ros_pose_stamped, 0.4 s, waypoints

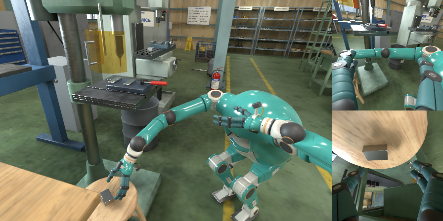R 844 -83 541, 58 9 -81, -15 99 0, 100, tips 0 -59 145, 12 60 146, -12 58 147. L 379 75 901, 23 -97 -10, -97 -23 6, 126, tips 0 75 145, 12 -74 147, -12 -74 147. Camera 926 543 1241, -43 -79 -44, -88 47 3
right_pose: {position: {x: 0.8444, y: -0.0834, z: 0.5412}, orientation: {x: -0.072, y: 0.949, z: 0.025, w: 0.305}}
right_gripper: {position: 0.1003}
right_thumb: {thumb_x: 0.0000, thumb_y: -0.0587, thumb_z: 0.1453}
right_index: {index_x: 0.0115, index_y: 0.0599, index_z: 0.1463}
right_middle: {middle_x: -0.0115, middle_y: 0.0576, middle_z: 0.1467}
left_pose: {position: {x: 0.3793, y: 0.0752, z: 0.9015}, orientation: {x: 0.595, y: -0.443, z: 0.513, w: 0.432}}
left_gripper: {position: 0.1261}
left_thumb: {thumb_x: 0.0000, thumb_y: 0.0751, thumb_z: 0.1454}
left_index: {index_x: 0.0115, index_y: -0.0740, index_z: 0.1466}
left_middle: {middle_x: -0.0115, middle_y: -0.0740, middle_z: 0.1466}

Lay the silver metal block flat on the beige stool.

right_pose: {position: {x: 0.8229, y: -0.0504, z: 0.5834}, orientation: {x: -0.073, y: 0.950, z: 0.026, w: 0.304}}
right_gripper: {position: 0.1002}
right_thumb: {thumb_x: 0.0000, thumb_y: -0.0591, thumb_z: 0.1451}
right_index: {index_x: 0.0115, index_y: 0.0589, index_z: 0.1463}
right_middle: {middle_x: -0.0115, middle_y: 0.0584, middle_z: 0.1466}
left_pose: {position: {x: 0.3793, y: 0.0752, z: 0.9015}, orientation: {x: 0.595, y: -0.443, z: 0.513, w: 0.431}}
